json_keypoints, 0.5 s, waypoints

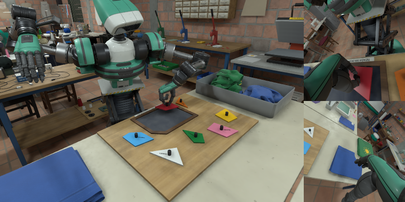R 410 -377 314, 0 0 -100, 100 0 0, 96, tips 15 -12 123, 21 106 124, 4 106 125, -13 107 122, -28 104 102. L 378 146 60, 0 0 -100, 63 78 0, 2, tips 15 -34 124, 16 -58 125, 6 -43 70, -9 -40 61, -20 -39 55. Camera 1166 -251 511, -83 33 -44, 38 92 -3
{"right": {"points": [410.2, -376.9, 434.2, 352.2, -376.8, 314.3, 468.2, -376.8, 314.2], "thumb": [14.9, -12.0, 123.1], "index": [21.1, 105.6, 124.2], "middle": [3.9, 106.3, 125.3], "ring": [-12.5, 106.7, 121.6], "little": [-28.2, 104.3, 102.2]}, "left": {"points": [378.0, 146.1, 180.4, 385.2, 154.8, 60.4, 371.4, 137.8, 60.4], "thumb": [15.3, -34.0, 123.9], "index": [16.2, -58.2, 125.3], "middle": [6.0, -43.5, 69.6], "ring": [-9.4, -40.3, 60.9], "little": [-20.3, -39.0, 54.7]}}

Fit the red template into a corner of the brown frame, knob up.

{"right": {"points": [410.0, -376.6, 434.3, 351.9, -376.5, 314.3, 467.9, -376.5, 314.3]}, "left": {"points": [369.1, 158.5, 183.1, 374.5, 166.4, 63.0, 362.4, 150.1, 63.1], "thumb": [16.3, -40.8, 121.5], "index": [17.2, -50.9, 122.9], "middle": [6.0, -43.6, 64.4], "ring": [-9.5, -41.3, 56.8], "little": [-20.4, -40.0, 52.2]}}
